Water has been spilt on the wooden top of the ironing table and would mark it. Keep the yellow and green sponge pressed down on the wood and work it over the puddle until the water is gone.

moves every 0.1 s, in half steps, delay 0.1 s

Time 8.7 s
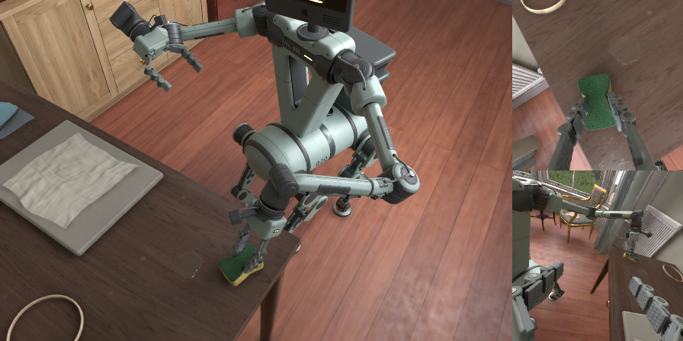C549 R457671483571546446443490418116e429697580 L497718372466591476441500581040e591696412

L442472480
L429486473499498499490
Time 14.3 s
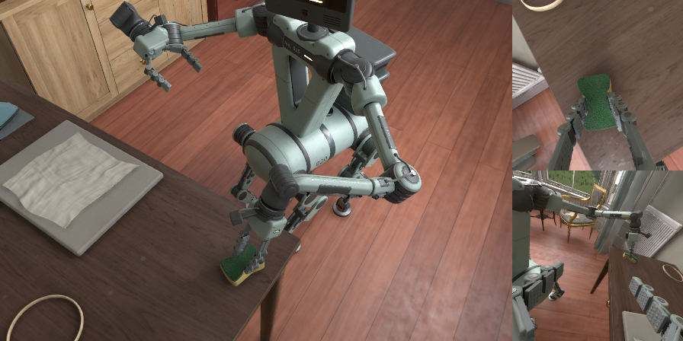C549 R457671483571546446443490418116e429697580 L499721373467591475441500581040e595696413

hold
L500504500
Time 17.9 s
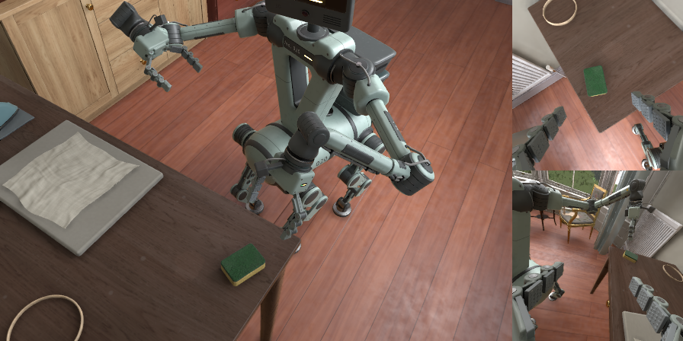C549 R457671483571546446443490418116e429697580 L511692383466591476441500581115e600687412

hold
hold
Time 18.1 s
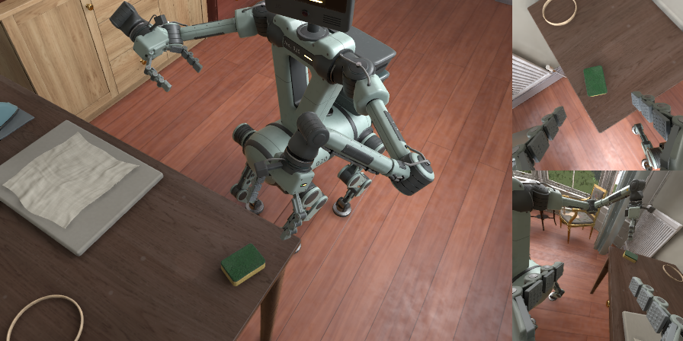C549 R457671483571546446443490418116e429697580 L511692383466591476441500581116e600687412

hold
hold
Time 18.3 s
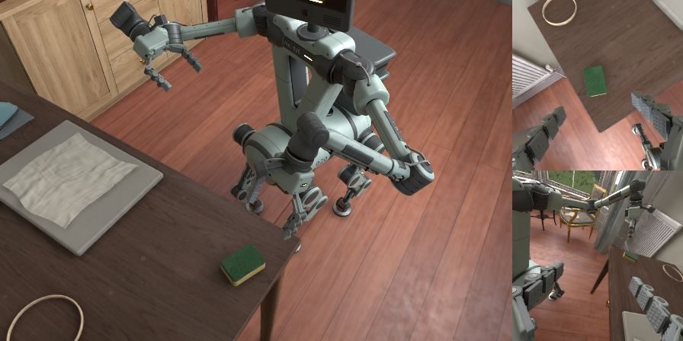C549 R457671483571546446443490418116e429697580 L511692383466591476441500581116e600687412

hold
hold
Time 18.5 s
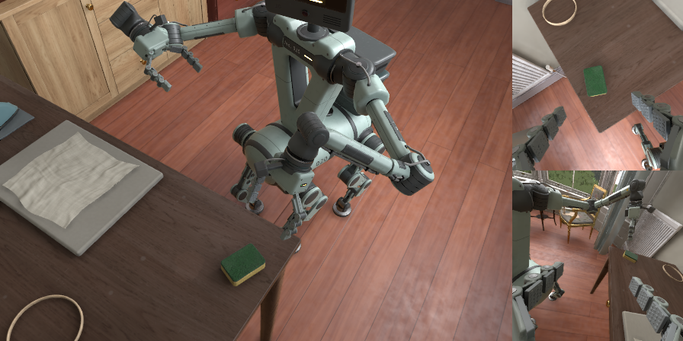C549 R457671483571546446443490418116e429697580 L511692383466591476441500581116e600687412

hold
hold
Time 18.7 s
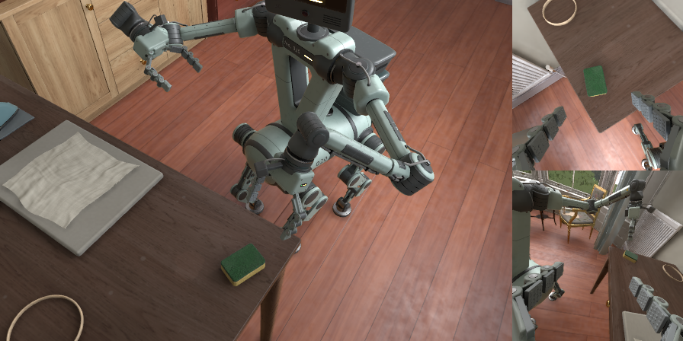C549 R457671483571546446443490418116e429697580 L511692383466591476441500581116e600687412

hold
hold
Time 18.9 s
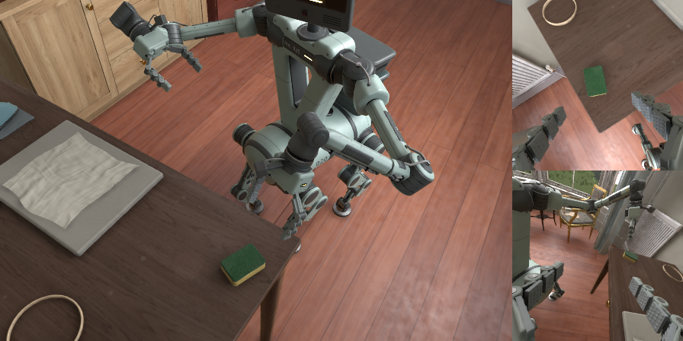C549 R457671483571546446443490418116e429697580 L511692383466591476441500581116e600687412

hold
hold
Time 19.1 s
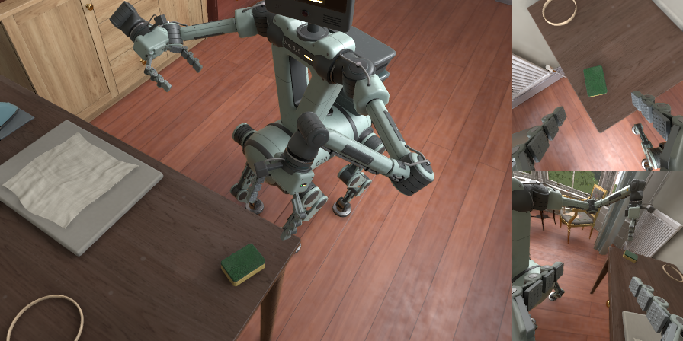C549 R457671483571546446443490418116e429697580 L511692383466591476441500581116e600687412

done
